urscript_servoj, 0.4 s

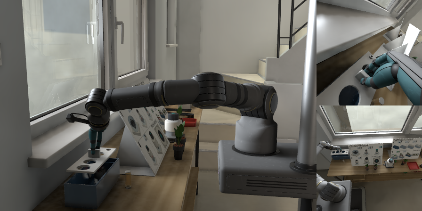R joints -60 75 -75 73 32 64 89, 582 77 140, 17 -1 -99, 12 -99 3, 6, tips 12 30 105, 18 49 106, 3 47 107. Torso joints 502. Base. Camera 207 1121 487, 15 -97 -18, -99 -15 0
servoj([-1.0430, 1.3109, -1.3023, 1.2777, 0.5637, 1.1231, 1.5524])
rq_move(236)
set_thumb([0.012, 0.030, 0.105])
set_index([0.018, 0.049, 0.106])
set_middle([0.003, 0.047, 0.107])
set_torso([0.502])
set_base([0.000, 0.000, 0.0000])

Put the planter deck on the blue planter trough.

servoj([-1.0480, 1.3494, -1.3101, 1.2861, 0.6069, 1.1082, 1.5482])
rq_move(255)
set_thumb([0.013, 0.039, 0.103])
set_index([0.018, 0.045, 0.105])
set_middle([0.004, 0.043, 0.105])
